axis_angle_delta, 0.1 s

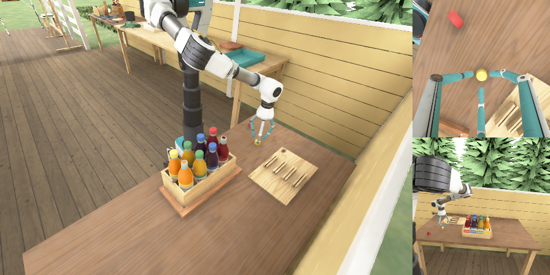R 527 101 40, 0 -1 -100, 99 13 0, 45, tips 0 -29 199, 25 15 200, -25 15 199. Base. Camera 1005 -591 721, -62 44 -66, 57 82 2

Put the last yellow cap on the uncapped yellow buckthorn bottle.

position: 0.0 0.2 -0.1; rotation: 0.97 0.23 0.03 0.6; gripper: 4.5; thumb: 0.0 0.1 0.0; index: 0.0 0.0 0.0; middle: 0.1 -0.1 0.0
base: 0.0 0.0 0.0
